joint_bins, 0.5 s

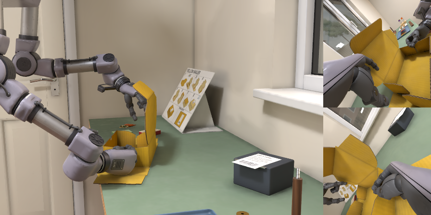R joints -8 6 63 114 -54 -28, 353 -74 862, 10 99 -1, 97 -10 -22, 0, tips 12 44 124, 20 47 124, 5 45 63, -12 43 56, -28 40 51. L joints -15 2 109 48 -55 -67, 409 147 930, 33 -20 -92, -57 74 -36, 50, tips 15 -2 125, 25 -91 126, 5 -44 74, -11 -40 66, -27 -38 59. Torso joints 724. Base. Camera 366 -1242 1180, 8 98 -16, 100 -9 -1

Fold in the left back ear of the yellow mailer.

128 129 128 128 128 128 0 128 128 128 128 128 128 128 128 128 128 128 128 128 128 128 164 159 65 161 62 67 135 128 128 128 128 128 128 128 128 128 128 128 128 128 128 128 128 128 128 128
